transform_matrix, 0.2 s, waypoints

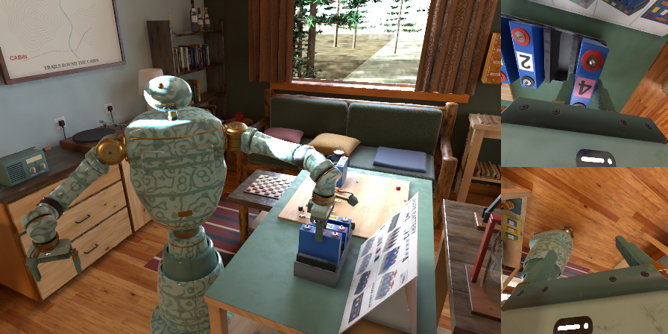R 374 -429 50, -9 0 -100, 0 -100 0, 110. L 569 400 165, 0 0 -100, 75 -66 0, 36. Base. Camera 1363 -33 802, -88 23 -41, 26 96 -2
right matrix: 0.996 0.001 -0.092 0.374 0.001 -1.000 -0.004 -0.429 -0.092 0.004 -0.996 0.050; gripper: 0.110
left matrix: 0.659 0.752 -0.001 0.569 0.752 -0.659 -0.003 0.400 -0.003 0.001 -1.000 0.165; gripper: 0.036
base: 0.000 0.000 0.000

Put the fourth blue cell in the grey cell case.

right matrix: 0.995 0.001 -0.101 0.373 0.001 -1.000 -0.004 -0.430 -0.101 0.004 -0.995 0.049
left matrix: 0.659 0.752 0.006 0.567 0.752 -0.659 -0.008 0.401 -0.002 0.009 -1.000 0.155; gripper: 0.025
